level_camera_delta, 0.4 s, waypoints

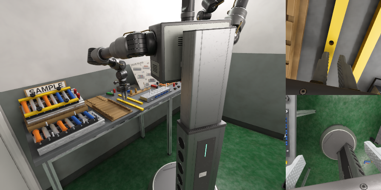R 429 103 1119, 0 100 0, 92 0 -40, 110. L -192 482 1144, 0 100 0, 69 0 73, 17. Base. Camera 525, -3 38 93, 100 7 0

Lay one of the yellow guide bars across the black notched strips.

R500500498500500500500 L519481479500502500511 B500500500
